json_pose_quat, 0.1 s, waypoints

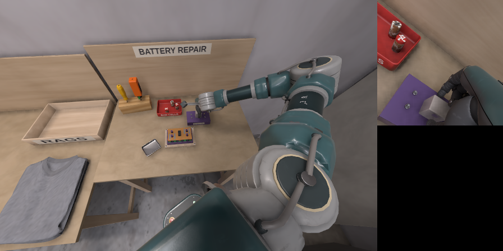R 474 -366 68, 0 0 -100, 87 -50 0, 25, tips 15 19 124, 15 74 125, 6 44 74, -10 41 65, -21 39 59. Base. Head -35 56. Camera 111 -46 649, 46 -31 -83, -57 -82 0
{"arm": {"position": [0.474, -0.366, 0.068], "rotation": [0.000, 0.865, 0.501, -0.001], "gripper": 0.025, "thumb": [0.015, 0.019, 0.124], "index": [0.015, 0.074, 0.125], "middle": [0.006, 0.044, 0.074], "ring": [-0.010, 0.041, 0.065], "little": [-0.021, 0.039, 0.059]}, "base": [0.000, 0.000, 0.000], "head": [-0.604, 0.979]}

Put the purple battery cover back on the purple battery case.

{"arm": {"position": [0.475, -0.366, 0.065], "rotation": [0.005, 0.864, 0.503, -0.002], "gripper": 0.018, "thumb": [0.015, 0.024, 0.124], "index": [0.015, 0.068, 0.125]}, "head": [-0.601, 0.978]}
